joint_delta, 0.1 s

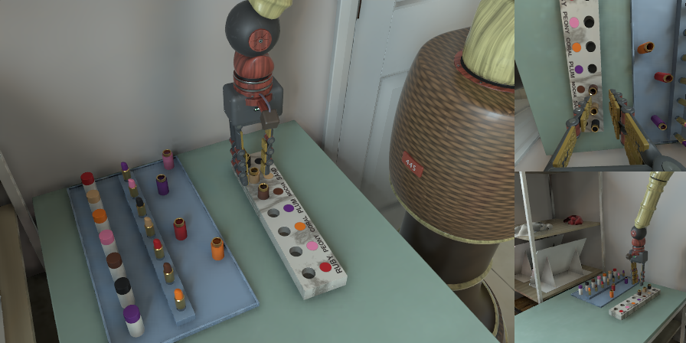R joints 8 24 26 106 0 24 85, 524 -73 881, 0 0 -100, 100 -5 0, 35. Torso joints 274. Base. Camera 799 549 1480, -31 -68 -67, -91 42 0

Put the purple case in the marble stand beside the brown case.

R523542479439500541477500 B500500500
